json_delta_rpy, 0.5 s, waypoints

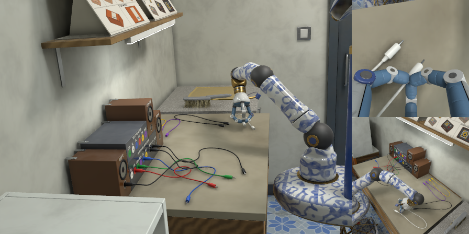R 410 -267 34, -18 51 -84, 67 69 27, 2, tips 0 -10 132, 6 3 129, -8 6 132. Base. Camera 28 1589 687, 35 -89 -30, -94 -34 -8

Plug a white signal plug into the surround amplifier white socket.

{"arm": {"position": {"x": -0.4, "y": -0.3, "z": 28.6}, "rotation": {"roll": 0.1, "pitch": 0.1, "yaw": 0.0}, "grip": 0.00, "thumb": {"thumb_x": 0.0, "thumb_y": 7.2, "thumb_z": -3.9}, "index": {"index_x": -4.2, "index_y": -2.2, "index_z": -2.0}, "middle": {"middle_x": 9.0, "middle_y": -7.0, "middle_z": -6.8}}}
